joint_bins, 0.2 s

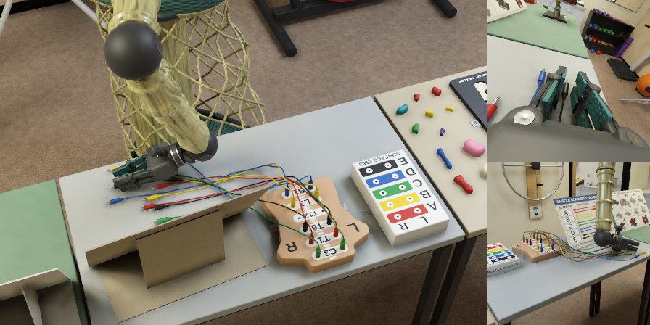R joints 105 56 2 121 82 87 -159, 205 -607 30, -70 -62 -35, -67 74 0, 20. Torso joints 766. Camera 1133 -1498 1464, -35 57 -74, 86 50 -2

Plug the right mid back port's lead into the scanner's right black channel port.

129 129 127 129 127 127 128 25 128
